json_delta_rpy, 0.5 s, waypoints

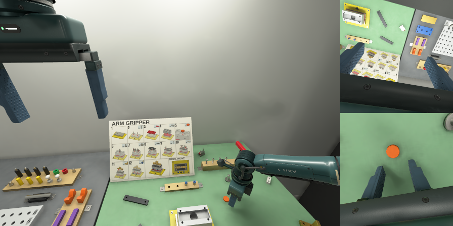R 433 -310 34, 0 0 -100, 71 -71 0, 43. L 325 137 511, 0 0 -100, 0 100 0, 110. Base. Head -6 26. Camera 121 -10 600, 89 -10 -44, -11 -99 0

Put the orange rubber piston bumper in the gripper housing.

{"right": {"position": {"x": 16.5, "y": 17.8, "z": -15.1}, "rotation": {"roll": 0.0, "pitch": 0.0, "yaw": 0.1}}, "left": {"position": {"x": -0.1, "y": 0.1, "z": 0.0}}, "base": {"forward": -0.1, "left": 0.0, "turn_left": 0.0}}
